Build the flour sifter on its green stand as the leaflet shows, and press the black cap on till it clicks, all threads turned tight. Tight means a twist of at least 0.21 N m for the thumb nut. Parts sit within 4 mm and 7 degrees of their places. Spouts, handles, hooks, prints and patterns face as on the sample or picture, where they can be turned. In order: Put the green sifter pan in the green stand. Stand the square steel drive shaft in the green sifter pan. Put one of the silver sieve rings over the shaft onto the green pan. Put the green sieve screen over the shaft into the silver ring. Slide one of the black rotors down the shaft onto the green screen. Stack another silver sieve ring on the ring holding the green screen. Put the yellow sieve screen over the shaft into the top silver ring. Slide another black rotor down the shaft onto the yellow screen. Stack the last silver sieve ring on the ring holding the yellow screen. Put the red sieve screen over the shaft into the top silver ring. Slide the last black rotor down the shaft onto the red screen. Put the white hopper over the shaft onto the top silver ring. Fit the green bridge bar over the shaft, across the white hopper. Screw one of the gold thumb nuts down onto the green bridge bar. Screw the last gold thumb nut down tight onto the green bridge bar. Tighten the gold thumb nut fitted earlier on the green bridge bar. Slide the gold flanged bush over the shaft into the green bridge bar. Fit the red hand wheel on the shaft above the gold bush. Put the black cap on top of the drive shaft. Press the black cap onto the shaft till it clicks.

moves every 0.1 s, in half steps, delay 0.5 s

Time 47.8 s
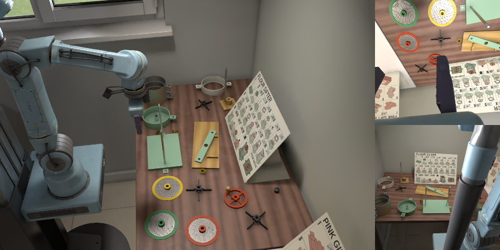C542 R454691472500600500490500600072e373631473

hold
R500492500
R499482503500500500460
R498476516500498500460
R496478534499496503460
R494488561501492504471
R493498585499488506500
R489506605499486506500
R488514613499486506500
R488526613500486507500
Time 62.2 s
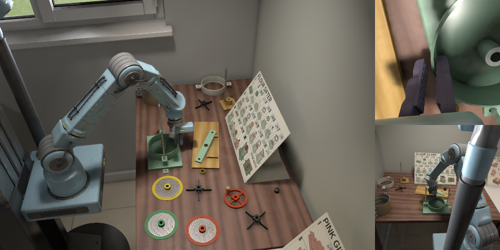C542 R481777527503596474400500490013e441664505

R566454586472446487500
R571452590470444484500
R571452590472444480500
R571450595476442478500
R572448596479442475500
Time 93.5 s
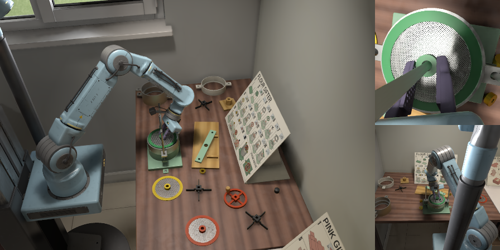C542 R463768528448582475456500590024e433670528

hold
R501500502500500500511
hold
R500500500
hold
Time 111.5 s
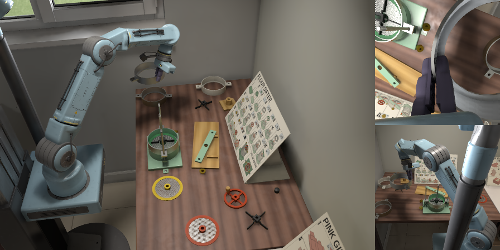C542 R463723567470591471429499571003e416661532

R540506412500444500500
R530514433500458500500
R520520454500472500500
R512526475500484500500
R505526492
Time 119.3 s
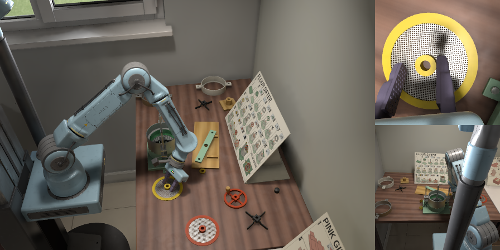C542 R468788478454582467441500581040e450677509

hold
hold
hold
hold
hold
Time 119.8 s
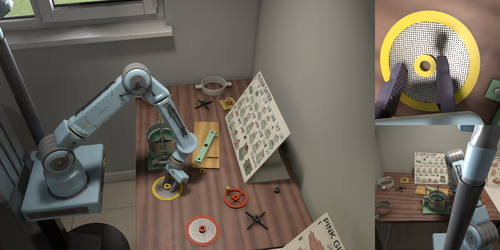C542 R468788478454582467441500581031e451678509

hold
R500486500
R500468500
R500442500
R500416500e459446496
R500392500
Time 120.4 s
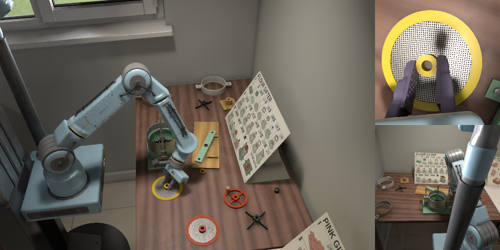C542 R468788478454582467441500581024e451678509

R500380500
R499374503498502501500
R498376511499504503500
R499378524499506503500
R498380537500512500500
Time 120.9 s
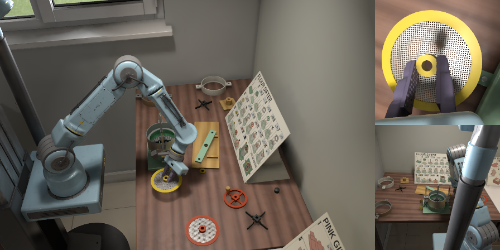C542 R468770478454582467441500581024e441665507

R497392557500518500500
R495402577501522502500
R493428600499528503500e478496521
R492460613499532503500e491508534
R491494625501534502500e501516542
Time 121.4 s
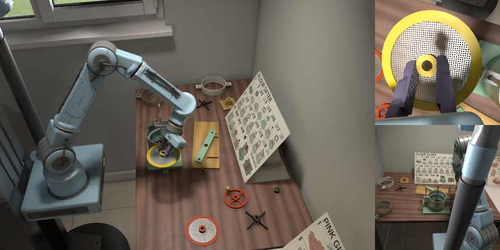C542 R467736483452582469446500584024e424649501

R491522622501536502500
R493534610500532500500
R496536589500526500500
R497534557500516500500
R500528526500508500500
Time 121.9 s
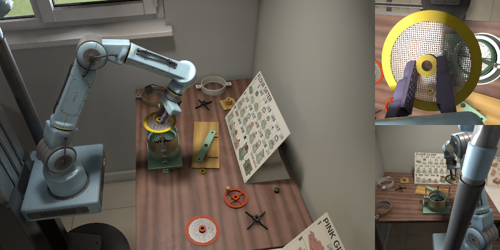C542 R465720509445582483470500595024e419648507

R500518507
hold
R500500500
hold
R500502500
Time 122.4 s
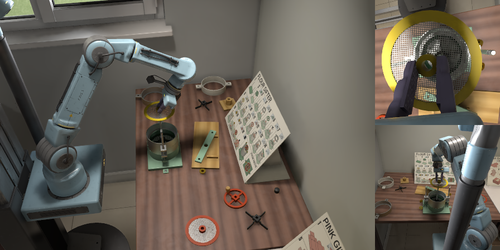C542 R464728529443582494489500599024e421653516

R502508499
R501514497
R501516497
R499518498
R500520500
R500524500
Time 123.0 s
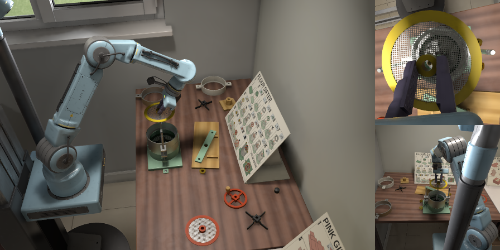C542 R464730529443582494490500599024e421654517

R500538500e506514517
R500554500502500499500e512522523
R501566502
R500570500
R500572500
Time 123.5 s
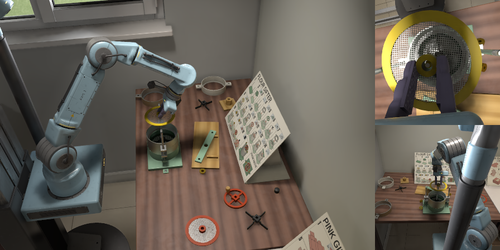C542 R464735529443582494490500599024e423656518

R500572500
R500562500
R500550500
R500532500
R500518500
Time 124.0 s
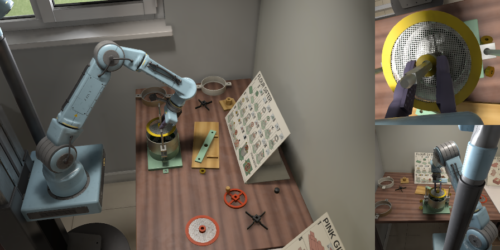C542 R464753529443582495490499599024e428663524

R500506500
hold
hold
R500500500500500500511
hold
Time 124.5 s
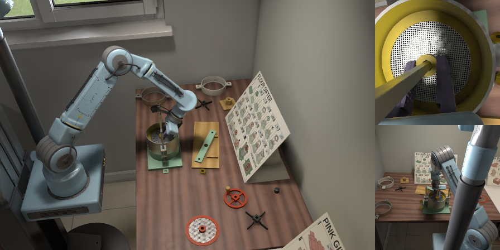C542 R464765529443582495490499599024e432669527

hold
hold
R501496502
R501486504
R501466504e484484498
R498442501
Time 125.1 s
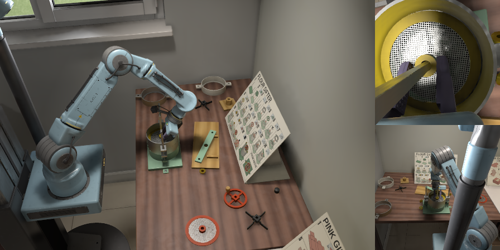C542 R464765529443582495490499599035e432669527

R500418500
R502396503500502500500
R505386511500510500500
R511382521500520500500
R520390535498534501500e484478479
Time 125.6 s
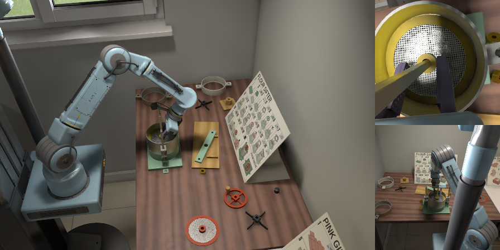C542 R464757530443582495490499599035e429666526

R528398551499548503500e492490491
R533412562501556502500e497498499
R538430566501562502500e501506509
R542452568501566502500e500512522
R543474570502566499500e497518533
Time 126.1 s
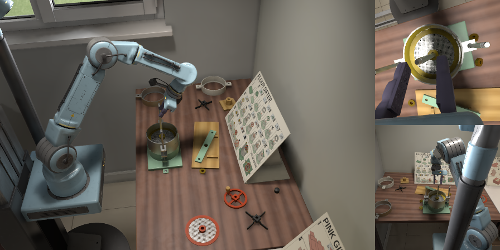C542 R467727534443582503506500600035e422655517

R543496570502568499500e493524545
R545520569501568502500e489532557
R546544568500566500500e489540567
R546566568500568500500e484552577
R546578568502568499500e481566584
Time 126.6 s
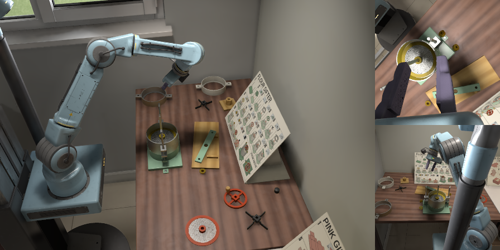C542 R477709552454582534559500581035e421656521

R547584565502568499500e480576587
R548584562499568498500
R548584562499568498500
R548588562501568497500
R546586560501568497500
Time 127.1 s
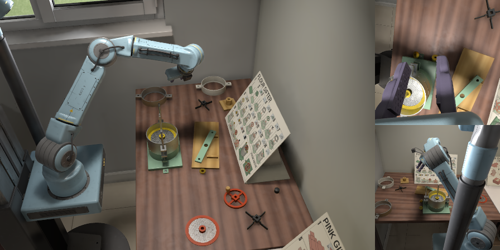C542 R489721570482582555595500531035e418669540

R544582557502566499500e475616561
R543580555502562499500e482618550
R543578551501560497500
R539572549501558497500
R534568545499552498500
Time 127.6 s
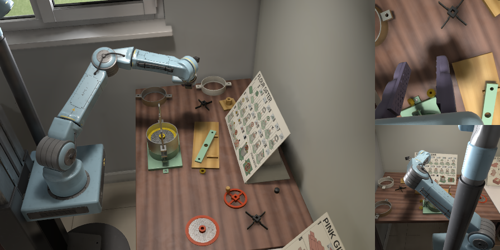C542 R502744587518582554595500468035e412694560

R528566536499544498500
R523562528502536499500e514572500
R515550516502522499500
R509538506501510497500
R501516502
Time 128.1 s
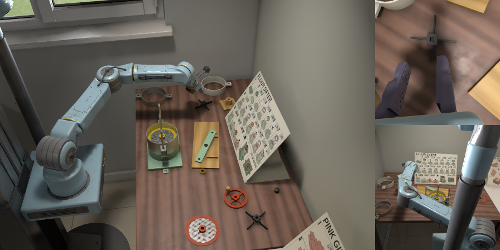C542 R513763601543582537565500424035e410722569

R500510500500500500500
hold
hold
R498512501
R498526501
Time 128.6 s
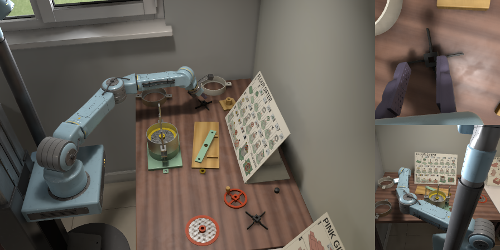C542 R516775605550582529550500413035e412733569

R500536500500502500500
R500538500
R499532503
R498522504
R497510502
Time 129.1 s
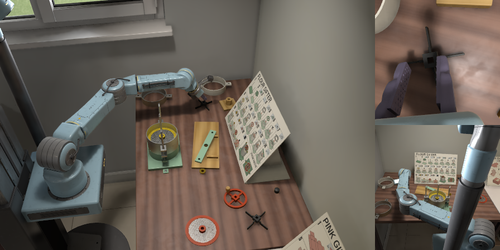C542 R516778605550582529550500413035e412735569

hold
R500500500
R500500500500500500465
hold
hold
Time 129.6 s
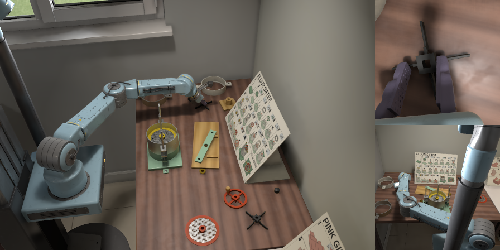C542 R516785606550582528549500413035e412739569

hold
hold
hold
hold
hold
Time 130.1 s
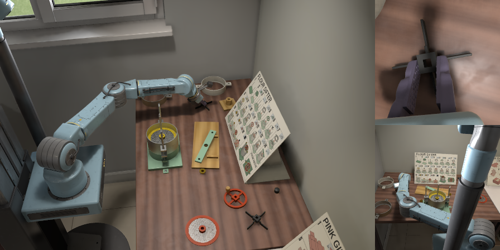C542 R516785606550582528549500413021e412739569

R502486499
R500468500500498500500e498486501
R496444493500492500500e495468503
R489428486500484500500e489448505
R481424474500470500500
R474432464500458500500
R470430457500452500500
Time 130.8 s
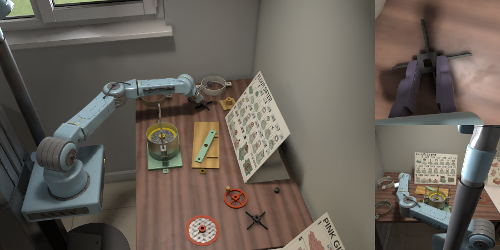C542 R516783606550582528549500413021e412737569

R464424452498446501500e502404482
R462422449498444501500e510402472
R457412442499436503500e519388456
R454404437499432503500
R456404436498432501500
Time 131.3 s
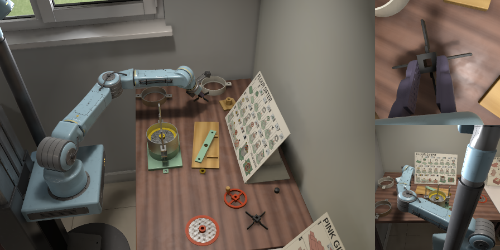C542 R511764599541581541571500429021e409717569

R456410436498432501500
R455420434498430501500
R454432432500430500500
R453448431501430502500
R455464431498432501500
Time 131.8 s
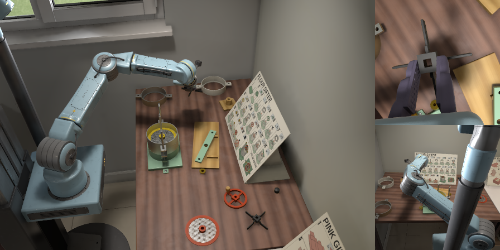C542 R500741584512581557598500479021e413687556

R456476428498430501500
R456488428498430501500e521470444
R455496427498428501500e515476450
R458500427498430501500e510476453
R458498425498430501500e503476457
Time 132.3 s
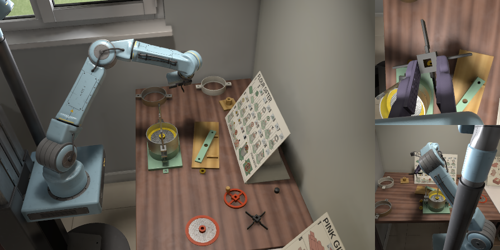C542 R487723566476581553590499543021e419665534

R459500426497432499500
R461502430499434498500
R467506435500440500500
R476520451498454501500
R484536468497470499500
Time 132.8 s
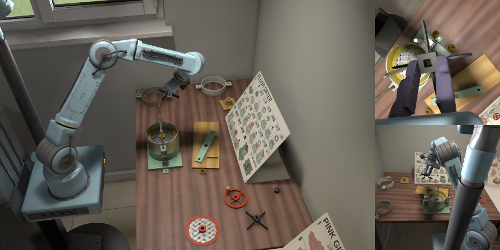C542 R474720546449582528546499589021e422658520

R493538485497486499500
R499530496
R502518499500498500500
hold
hold
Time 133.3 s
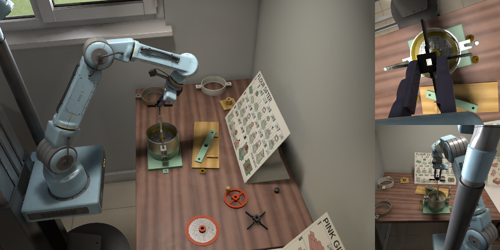C542 R465724530442582498495499600021e420654515

hold
R502506499500502500500
R502512499
R502516499
R499516498
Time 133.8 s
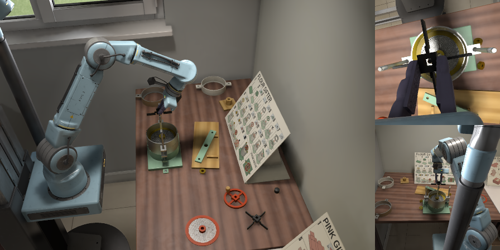C542 R465729529443582495490499600021e421655516

R499518498
R500520500
R501532502
R500546500e510518522
R500560500
R500566500
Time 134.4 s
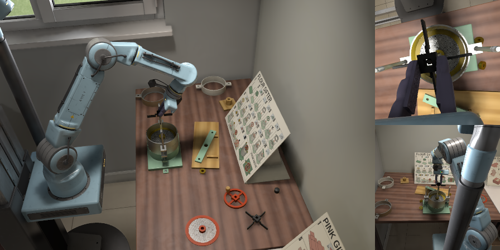C542 R465733529443582496491499600021e422656517

R500568500
R500566500
R500554500
R500540500
R500528500
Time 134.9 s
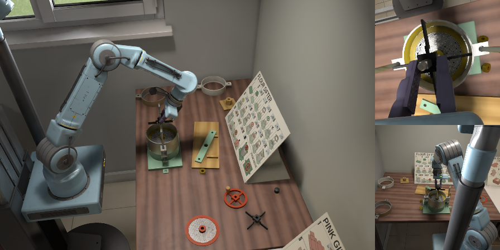C542 R465745529442582495491499600021e426662522

R500518500
hold
hold
hold
R500500500500500500510
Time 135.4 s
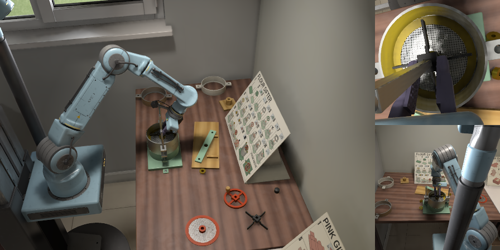C542 R465760529443582495491499600021e431668526

hold
hold
hold
R501494502
R501484504
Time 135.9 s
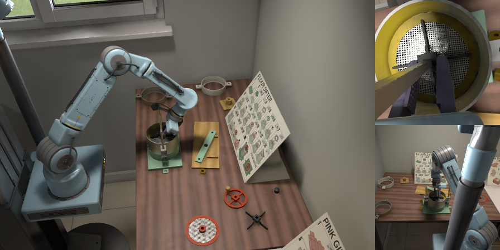C542 R465761529443582495491499600022e431668526

R499464503
R498442501e475472488
R500416500e470462479
R501394502e465454468
R500382500e466454462
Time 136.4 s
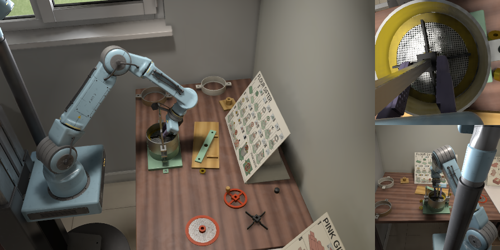C542 R465759529443582495491499600031e431668526

R499378503500500500500
R496390512500502500500
R492412529500502500500
R489446553501504497493
R482478579499506496500
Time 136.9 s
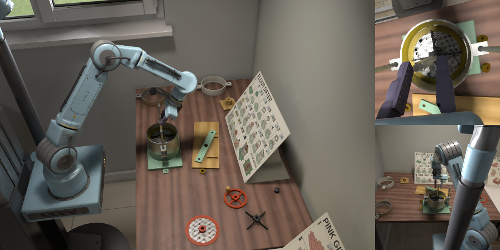C542 R465735529443582496491499600031e423657519

R476508599499508496500
R475532609501510494500e483524559
R475548609501510494500
R475562605501508494500
R478572598501508494500
